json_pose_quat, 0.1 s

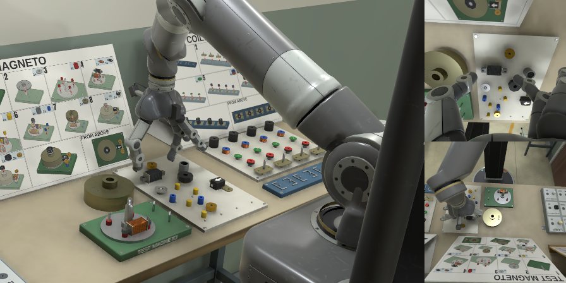R 695 -149 61, 0 0 -100, -2 -100 0, 77, tips 0 -51 176, 30 125 157, 0 50 178, -30 124 158. Camera -412 871 778, 62 -68 -40, -70 -71 11
{"arm": {"position": [0.695, -0.149, 0.061], "rotation": [0.002, 1.000, -0.010, 0.000], "gripper": 0.077, "thumb": [0.000, -0.051, 0.176], "index": [0.030, 0.125, 0.157], "middle": [0.000, 0.050, 0.178], "ring": [-0.030, 0.124, 0.158]}}

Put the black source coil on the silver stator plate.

{"arm": {"position": [0.696, -0.148, 0.055], "rotation": [0.001, 1.000, -0.004, -0.001], "gripper": 0.078, "thumb": [0.000, -0.052, 0.176], "middle": [0.000, 0.050, 0.177], "ring": [-0.030, 0.125, 0.157]}}
